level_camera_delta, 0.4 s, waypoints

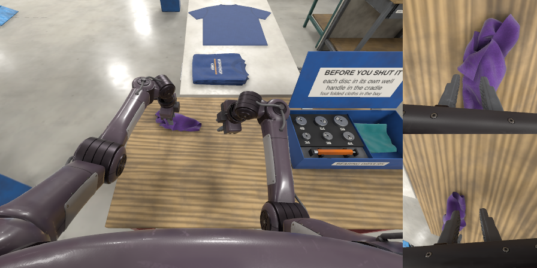R 73 586 435, -30 89 33, 8 37 -92, 30. L -135 662 523, 0 100 9, 11 -9 99, 31. Base. Head 0 56. Camera 748, 0 83 55, 100 0 0

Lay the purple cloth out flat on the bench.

R500500500 L500540503498501500500 B500500500
